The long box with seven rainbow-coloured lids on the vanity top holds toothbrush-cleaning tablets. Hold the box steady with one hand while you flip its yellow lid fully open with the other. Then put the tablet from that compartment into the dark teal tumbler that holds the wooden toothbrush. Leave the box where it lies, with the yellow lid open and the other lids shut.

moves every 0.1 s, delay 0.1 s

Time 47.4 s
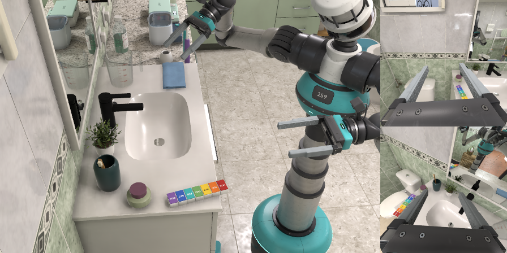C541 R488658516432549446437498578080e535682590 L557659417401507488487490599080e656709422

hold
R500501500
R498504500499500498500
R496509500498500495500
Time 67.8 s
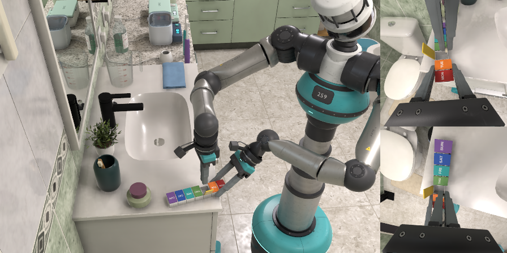C541 R511737453500600500470500595004e515691519 L520749452434572478468500595042e615701426

R466468506497500506500
R454473508496500508500
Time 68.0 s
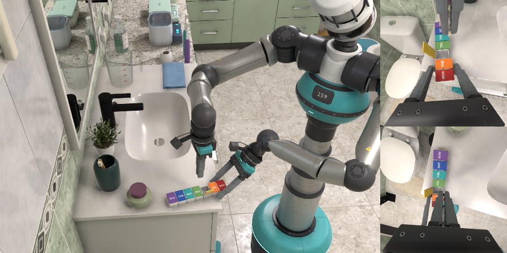C541 R506729454496600498470501595004e513685520 L521749452435572477467500595059e615701426

R448481509495500510500
R446484509494500511500
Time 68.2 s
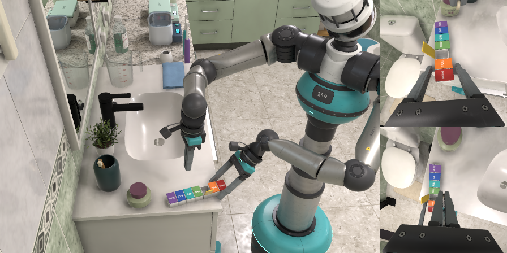C541 R495724456490599495470502595004e511681523 L521749452435572477467500595060e614701426

R446484509494500511500 L500499501
R446484509495500511500 L507492503
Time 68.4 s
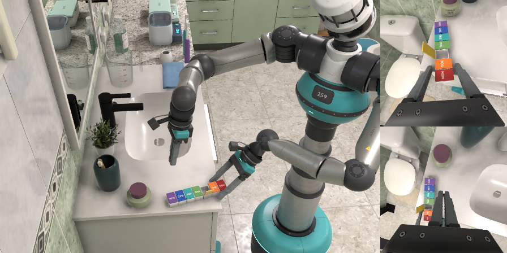C541 R484721458482598490470504595004e510679526 L521749452435573477467500595060e614701426

R445484510495500511500 L514484505
R446484509494500511500 L519479505
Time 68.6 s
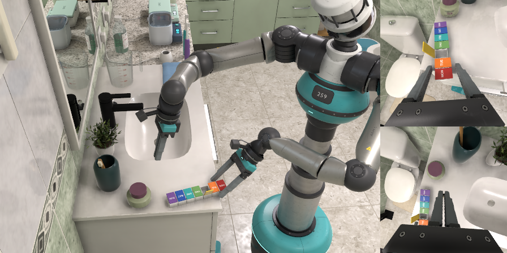C541 R472717460474596487470505595004e509677529 L523747454435573478468500595060e615701426

R446484509494500511500 L521476506
R446486509494500512500 L525472508501500500500
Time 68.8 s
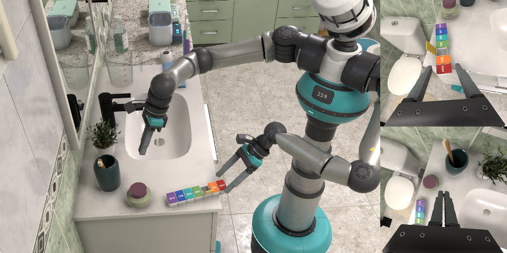C541 R460714462467593483469507595004e509675531 L527742455435572478468500595060e617700424

R450490507494500511500 L528469510
R464501503496500509500 L525473508
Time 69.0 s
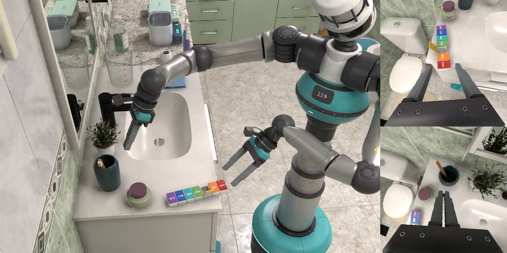C541 R448711464459589479469508595004e508674531 L533735457435572478468500595060e619698422

R479511499497500506500 L517481506e500491495
R491512498 L509490503
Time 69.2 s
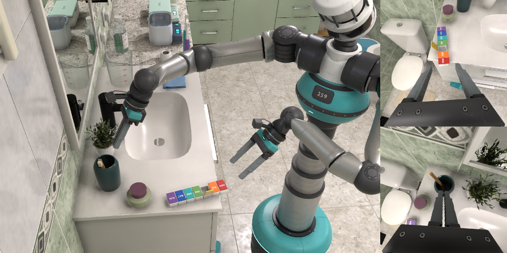C541 R441712465454586477468509594004e508673531 L538730458435572478468500595060e620697420

L503497501
hold
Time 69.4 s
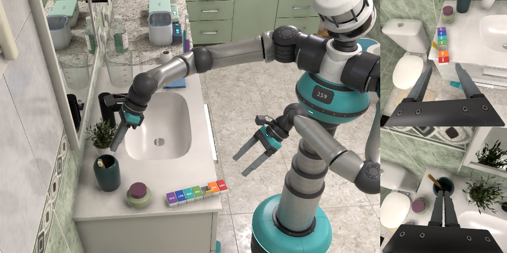C541 R440714465453585476468509594004e508675531 L540728459435573478468500595060e620695420

hold
hold
R500500500
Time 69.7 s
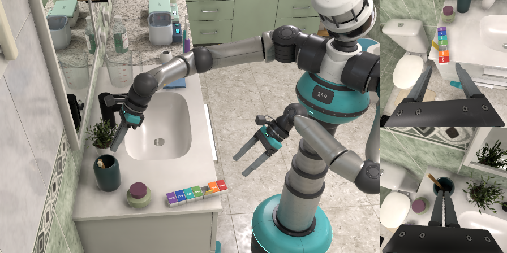C541 R440714464453585476468509594004e508675531 L539728459435573478468500595060e620695419

hold
hold
R493510499
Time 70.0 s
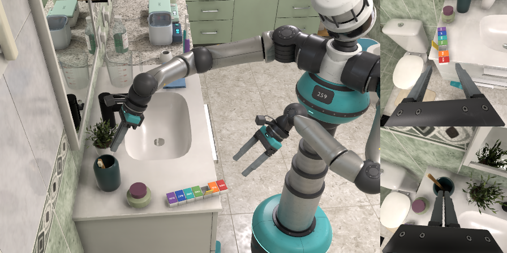C541 R440714464453585476468509594004e508675531 L539728459435573478468500595060e620695419

R487520499
R484525497
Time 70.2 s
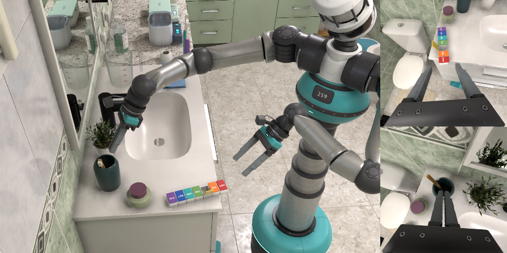C541 R438717464454585476468510594004e509675530 L540728459435573478468500595060e620695419

R485525495500500501500
R488523494
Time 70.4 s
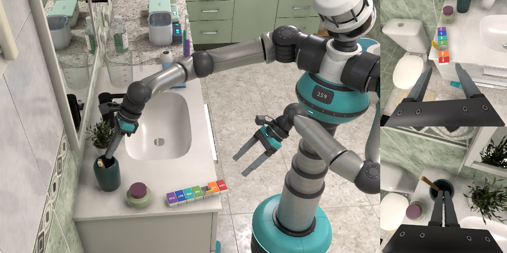C541 R434722464454585476468510594004e509676527 L539728459435573478468500595060e620695419

R490519495
R494511497
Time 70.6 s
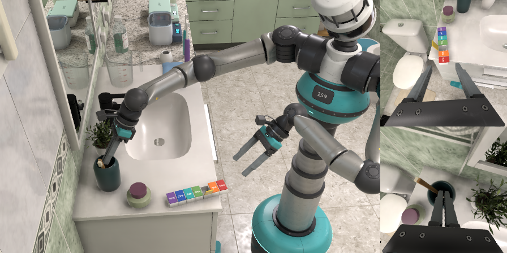C541 R432727462453585476468509594004e510678523 L539728459435573478468500595060e620695420

hold
hold
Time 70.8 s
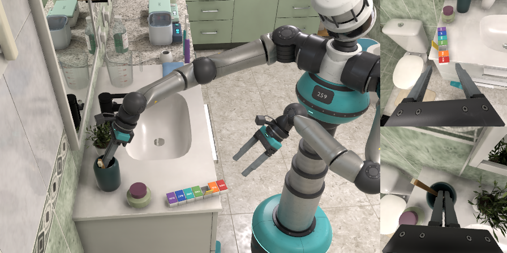C541 R431729462453585476468509594004e511678520 L539728459435573478468500595060e620695420

hold
R499500500500500500510
R500500500500500500506
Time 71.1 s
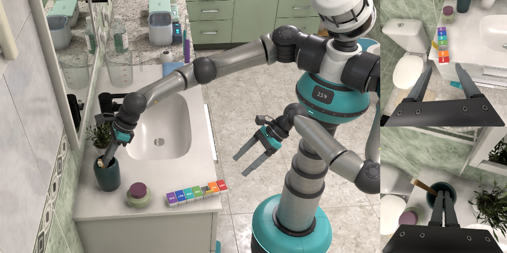C541 R431729462453585476468509594004e511678520 L539728459435573478468500595060e620695419

hold
hold
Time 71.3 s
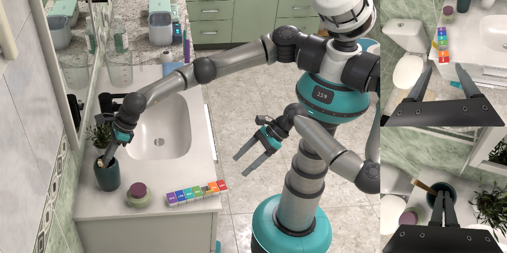C541 R431729462453585476468509594004e511678520 L539728459435573478468500595060e620695419

hold
hold
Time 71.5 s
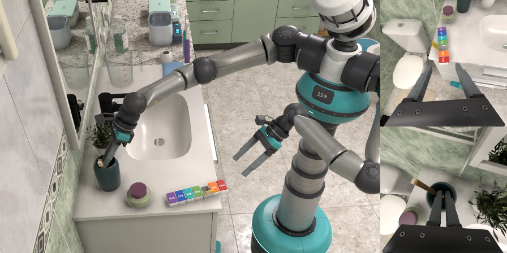C541 R431729462453585476468509594009e511678520 L539728459435573478468500595060e620695419

hold
hold
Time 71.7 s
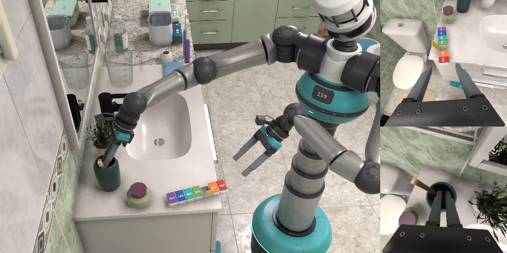C541 R431729462453585476468509594009e511678520 L539728459435573478468500595060e620695419

R500498500
R505489503
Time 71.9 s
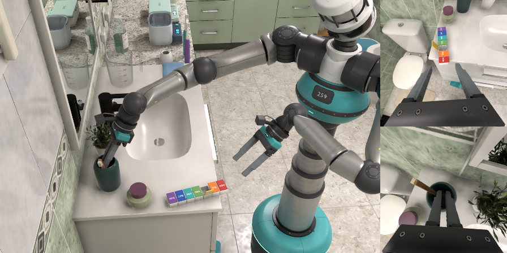C541 R431729462453585476468509594009e511678520 L539728459435573478468500595060e620695419

R511478506
R518467510
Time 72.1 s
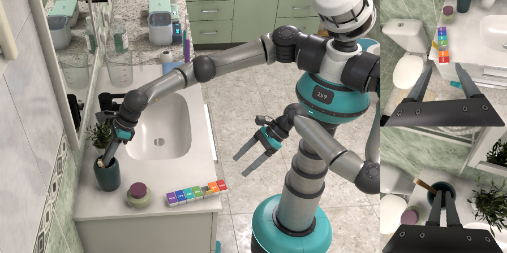C541 R433725463453585476468509594009e510678522 L539728459435573478468500595060e620695419

R522459512500500500524
R522455512
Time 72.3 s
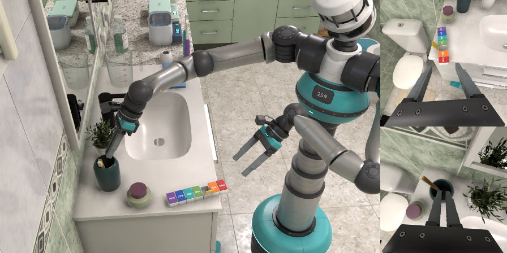C541 R437717465452585476468509594009e509676528 L539728459435573478468500595060e620695419

R520455511500500499535
R516463508
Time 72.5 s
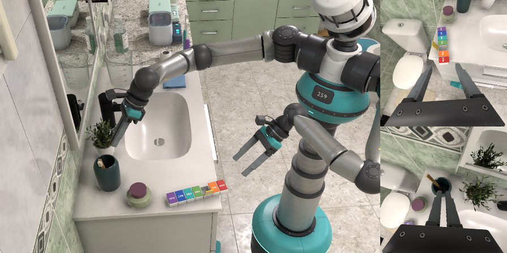C541 R442708467452584476468509594009e508674534 L539728459435573478468500595060e620695419

R511474505
R505487502
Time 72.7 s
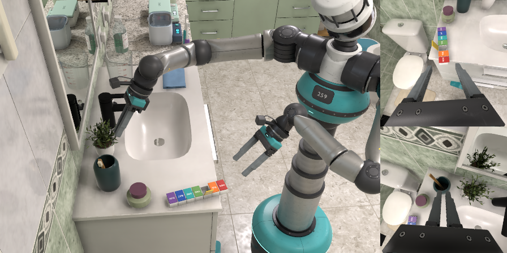C541 R445700469453585476468509594014e508671537 L539728459435573478468500595060e620695419

hold
R500500500
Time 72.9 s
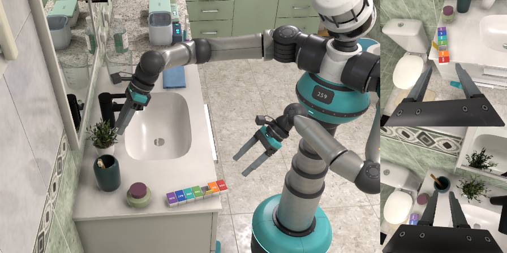C541 R446698469453585476468509594032e508670538 L539728459435573478468500595060e620695419

hold
hold
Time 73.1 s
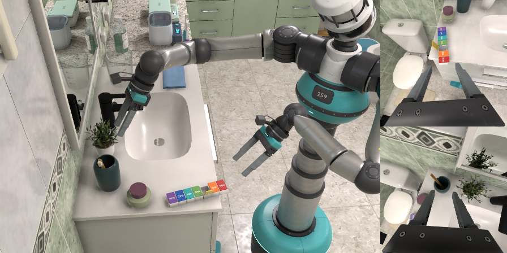C541 R446698469453585476468509594044e508670537 L539728459435573478468500595060e620695419

hold
hold
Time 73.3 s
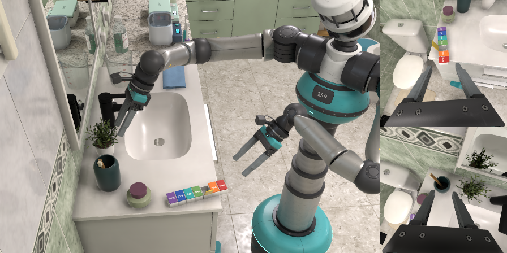C541 R446698469453585476468509594044e508670537 L539728459435573478468500595060e620695419

hold
hold
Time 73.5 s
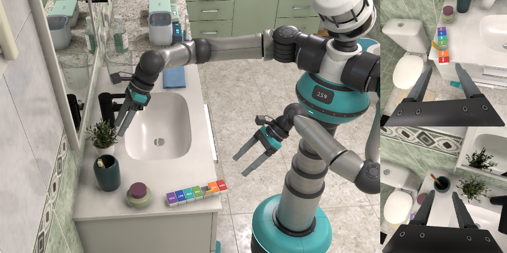C541 R446698469453585476468509594044e508670537 L539728459435573478468500595060e620695419

hold
hold
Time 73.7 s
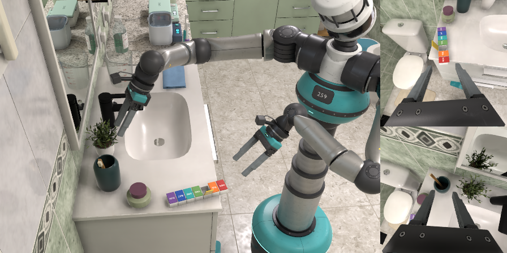C541 R446698469453585476468509594044e508670537 L539728459435573478468500595060e620695419

hold
hold
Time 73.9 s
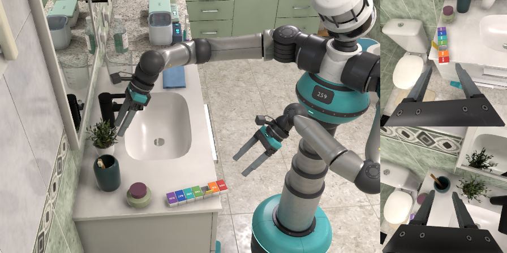C541 R446698469453585476468509594044e508670537 L539728459435573478468500595060e620695419

done
